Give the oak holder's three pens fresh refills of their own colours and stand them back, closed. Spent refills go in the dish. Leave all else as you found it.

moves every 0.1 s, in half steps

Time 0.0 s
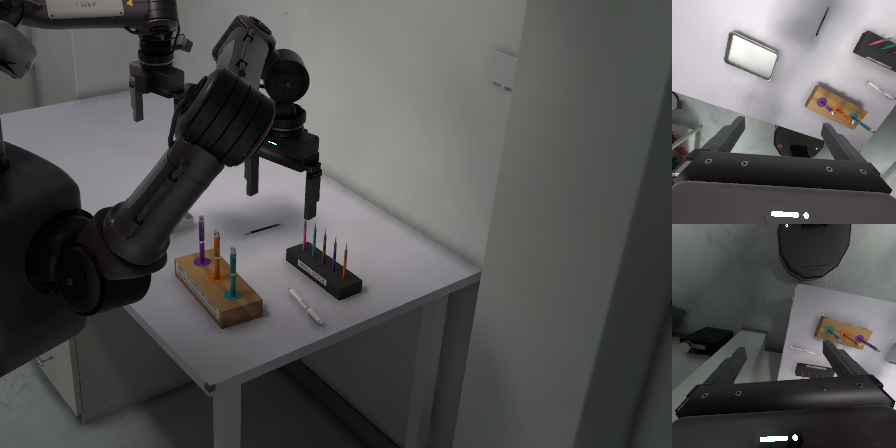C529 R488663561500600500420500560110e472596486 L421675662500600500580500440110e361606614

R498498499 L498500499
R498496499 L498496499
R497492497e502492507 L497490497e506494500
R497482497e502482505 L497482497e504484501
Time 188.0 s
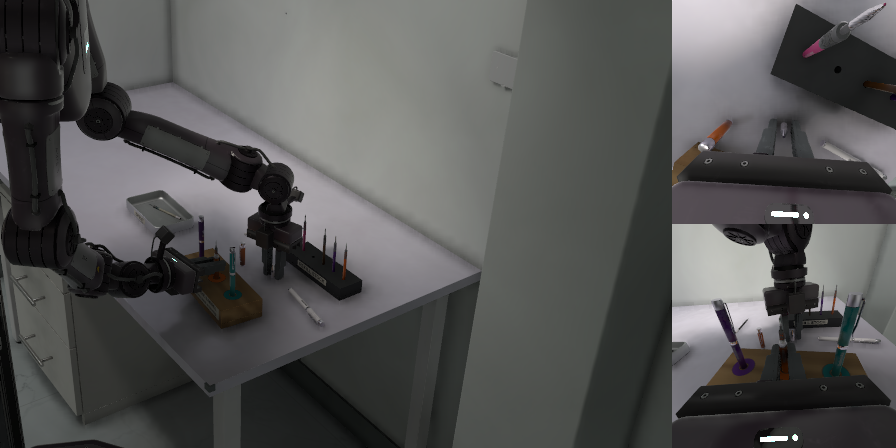C529 R457730623572521567568500427009e401661525 L483747640500600500583500444025e398658640

hold
hold
hold
L498490499
L498478499
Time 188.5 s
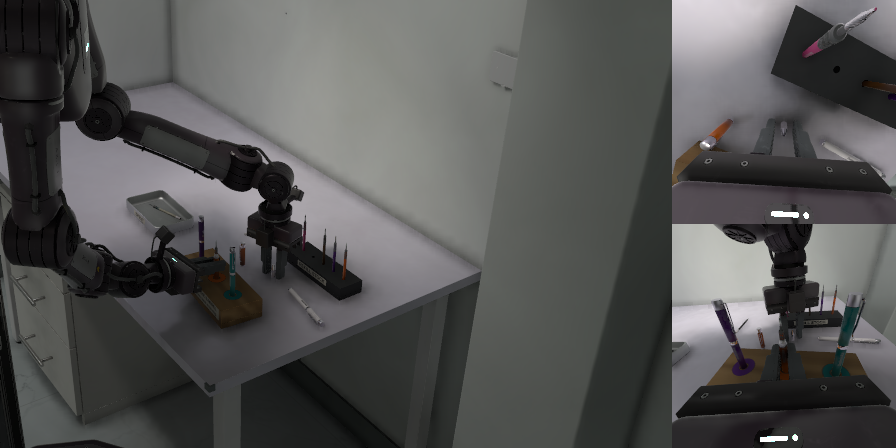C529 R457730623572521567568500427009e401661525 L483746640500600500583500444025e398659640

L498466499
L498458499
L498464499
L498474499
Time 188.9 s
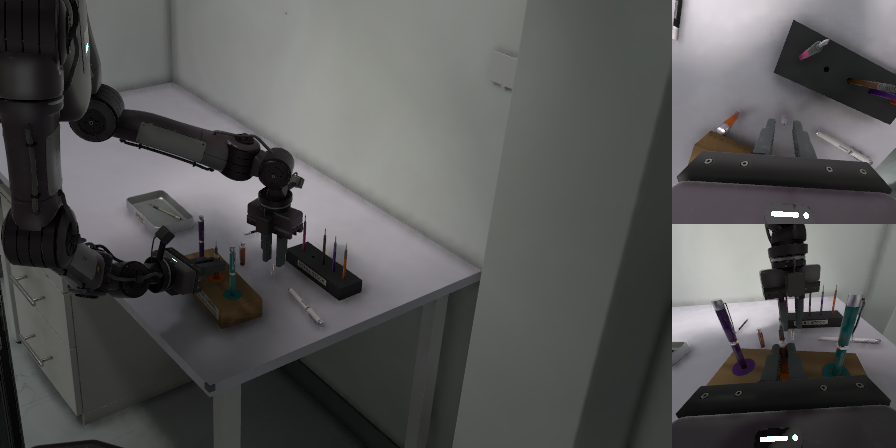C529 R457730623572521567568500427009e401661525 L483739640500600500583500444025e395659640

hold
L498496499
hold
hold
L493490495500506494497
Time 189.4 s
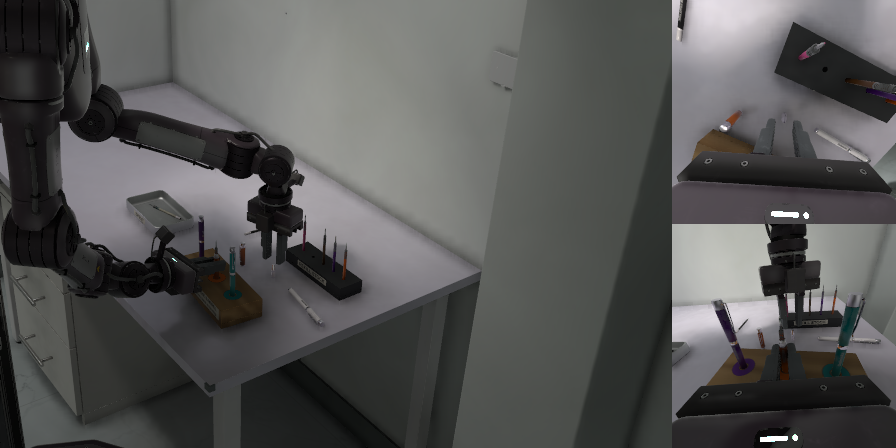C529 R457730623572521567568500427009e401661525 L483738640500600500583500444025e395659640

L486482493501516485500e459508512
L474472490503528475500e430508523
L466460487502540467500
L460448483504554465500
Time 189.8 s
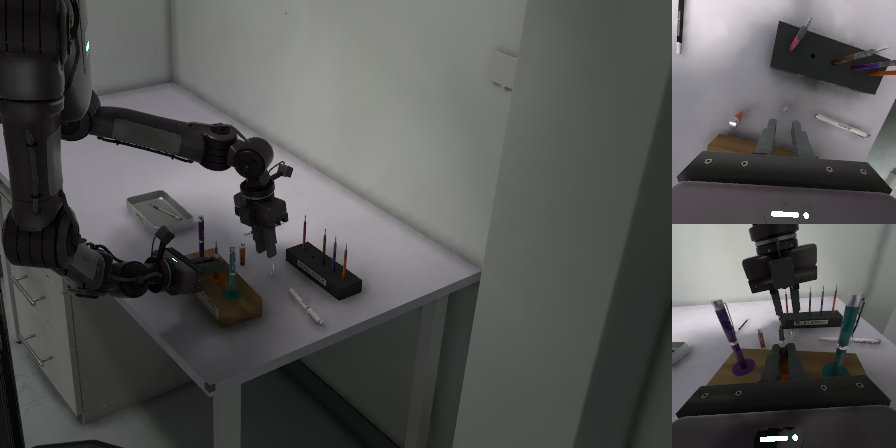C529 R457730623572521567568500427009e401661525 L478732638518598499569487428022e380661644

L455442483506564466500
L453442478509572471500
L450442475511576476500e432478545
L447446470512576479500e445474550
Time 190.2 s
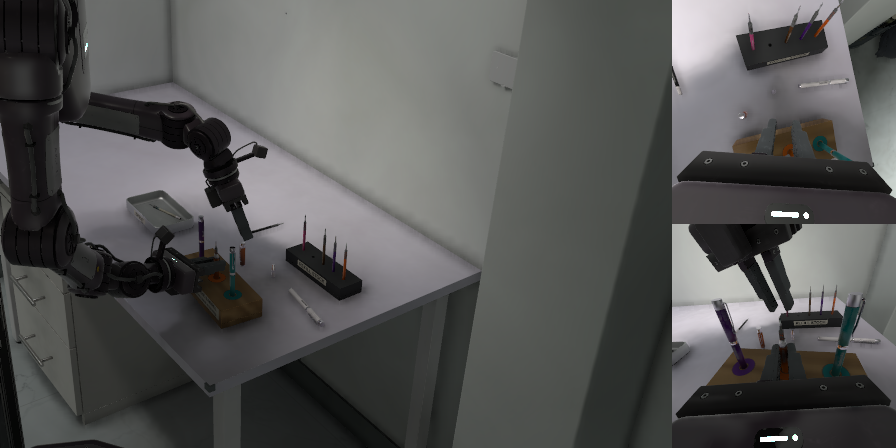C529 R457730623572521566568500427009e401661525 L468719633537593491520483403022e361657653

L445452464512576479500e454470555
L449466459512576479500
L454484457513572477500
L468508460510558480500
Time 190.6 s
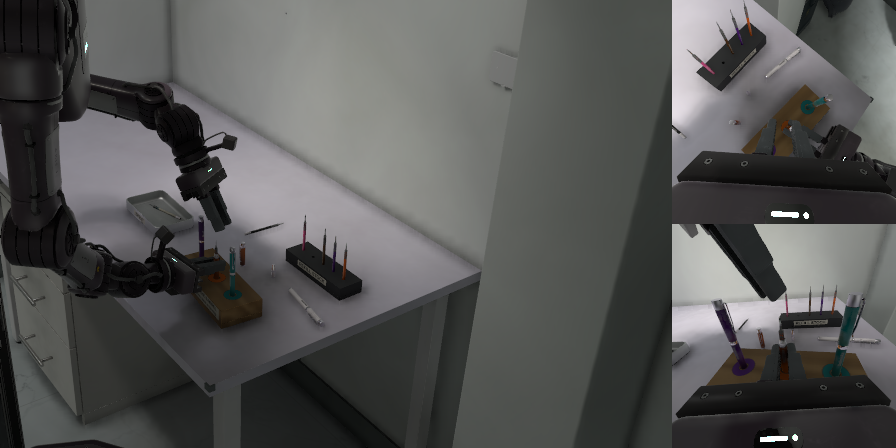C529 R457730623572521566568500427009e401661525 L457711625543588477462494408022e352649667

L483526470506540485500
L496538482503522493500
L502540488501510498500
L503532493
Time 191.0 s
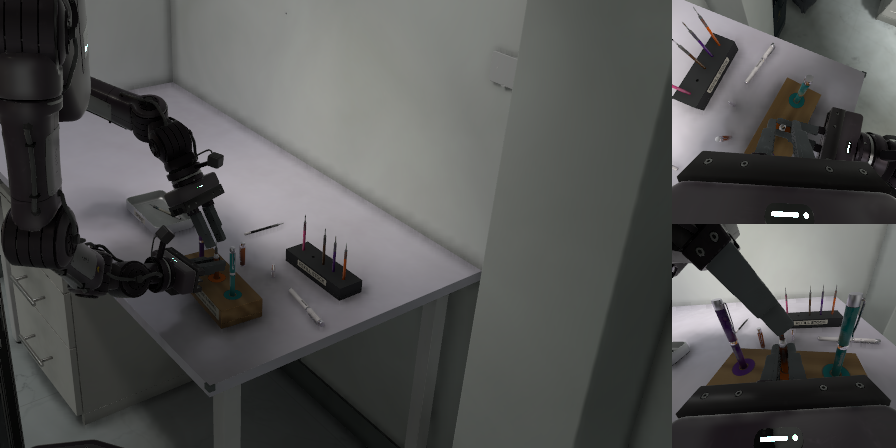C529 R457730623572521566568500427009e401661525 L455719620543585470444500417022e353648670

L501520496500500500478
L501508498
hold
hold
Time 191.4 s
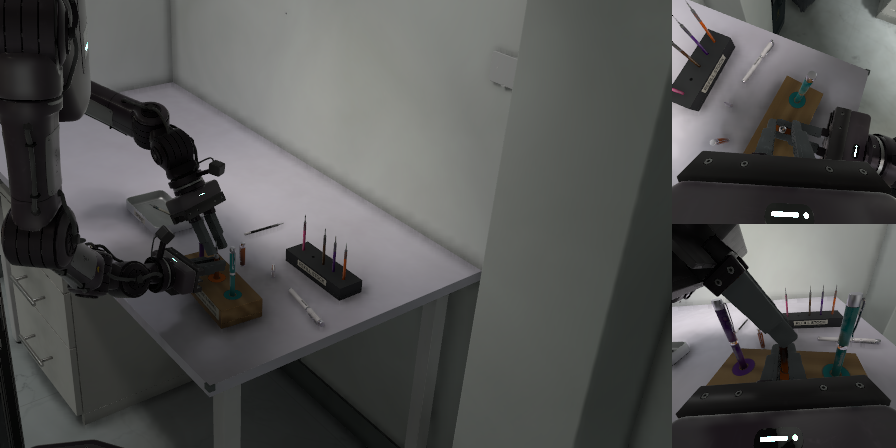C529 R457730623572521566568500427009e401661525 L456722620543585470443500418022e354649670

hold
hold
hold
hold
hold
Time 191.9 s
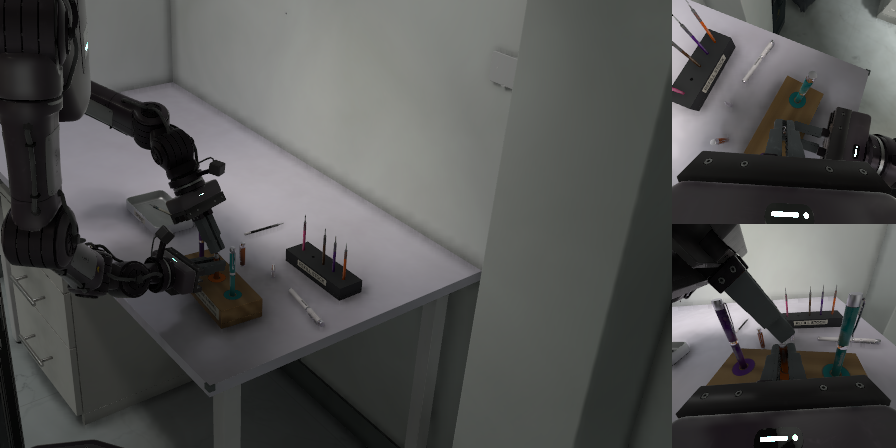C529 R457730623572521566568500427009e401661525 L456722620543585470444500417004e354649670

L497490497
L496478499
L498460499
L499446497
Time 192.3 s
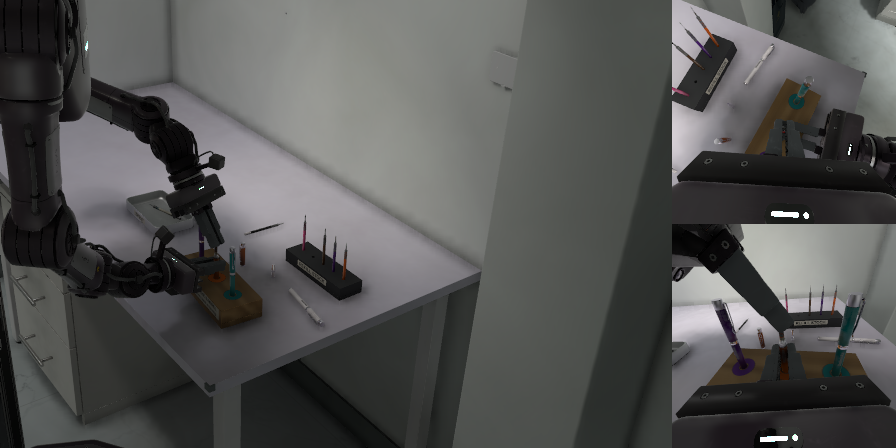C529 R457730623572521566568500427009e401661525 L456717620543585470444500417004e353648671

L499436497
L498432499
L498434499
L498442499
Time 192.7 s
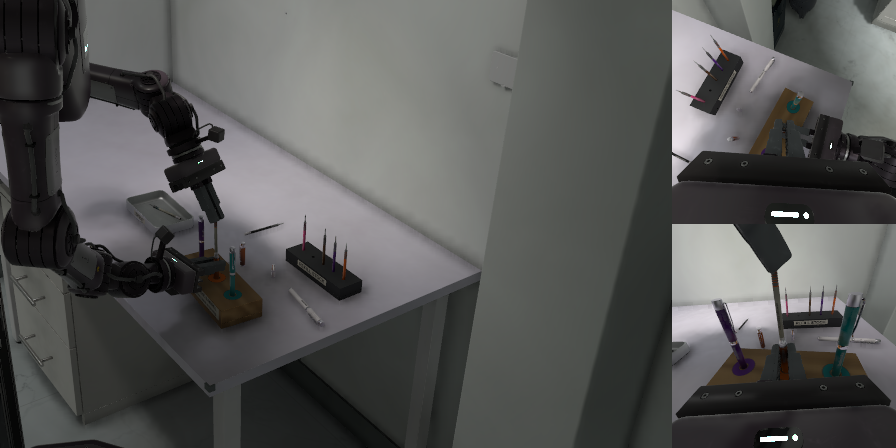C529 R457730623572521566568500427009e401661525 L455703620543585470444500417005e353648672

L498456499
L501472498
L501486498
hold
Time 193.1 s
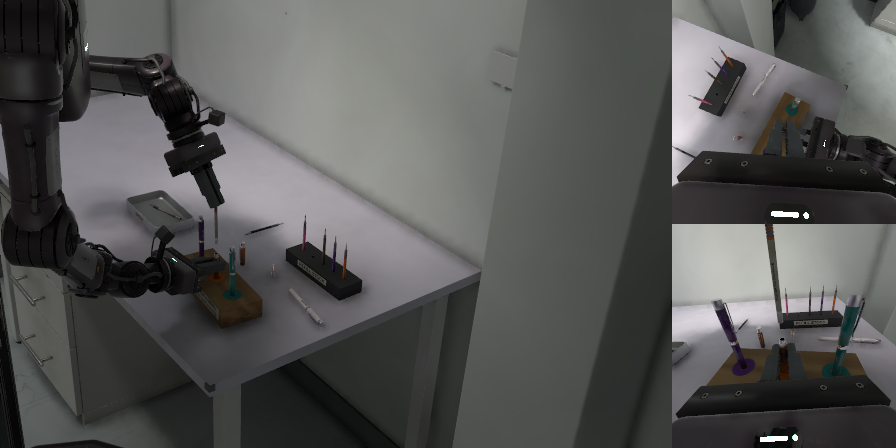C529 R457730623572521566568500427009e401661525 L456696620543585470444500417005e355648672

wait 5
L499500497
hold
hold
hold
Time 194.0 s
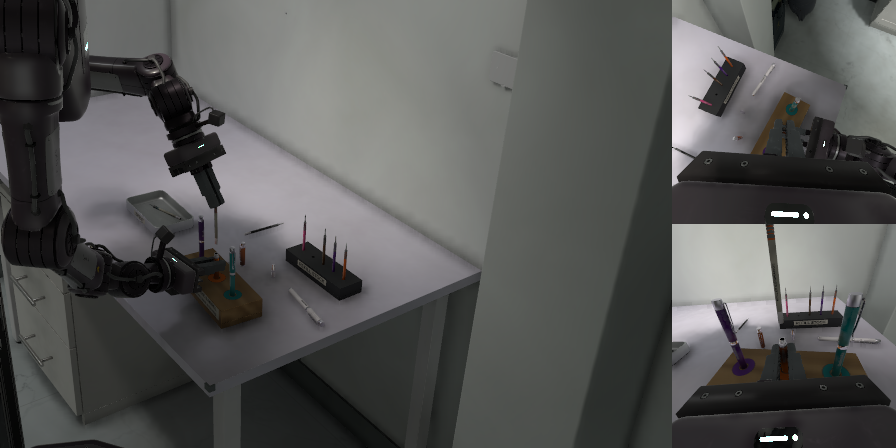C529 R457730623572521566568500427009e401661525 L456696620543585470444500417005e355648672

L496494499492490499500
L491490501478478500500e461492483
L485488505463462501500
L478486513451448505500
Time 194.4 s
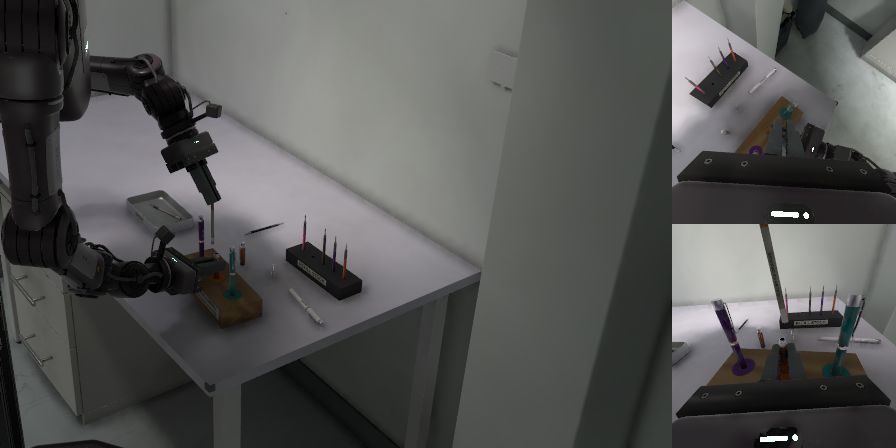C529 R457730623572521567568500427009e401661525 L454694621549579463463481409005e347646668

L472486524443442511500
L465490532437440515500
L459496542438440517500
L453500551439442520500
